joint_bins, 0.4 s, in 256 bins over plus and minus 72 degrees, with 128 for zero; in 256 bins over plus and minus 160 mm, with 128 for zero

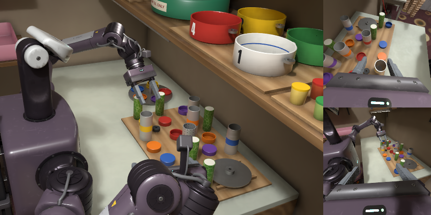R joints 88 119 -41 116 -76 87 -122, 254 -321 327, 21 91 -36, 98 -22 0, 110. L joints 126 74 -102 108 -68 43 -116, 468 214 175, 16 -68 -71, -98 -22 -1, 60. Torso joints 529. Base. Camera -41 -868 827, 40 77 -50, 90 -43 5

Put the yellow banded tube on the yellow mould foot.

128 128 128 128 128 128 128 255 124 132 128 135 132 126 127 140 128 128 128 128
